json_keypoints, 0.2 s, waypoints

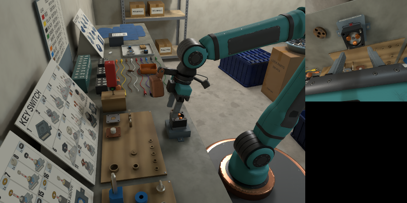R 437 -100 101, 25 -6 -97, 26 97 0, 62. Camera 791 529 596, -34 -77 -54, -91 41 -1
{"arm": {"points": [406.8, -92.8, 216.9, 426.1, -140.1, 100.8, 447.1, -60.8, 101.0]}}

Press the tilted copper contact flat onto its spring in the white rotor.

{"arm": {"points": [470.8, -114.3, 222.2, 489.8, -161.6, 106.1, 510.8, -82.3, 106.3]}}
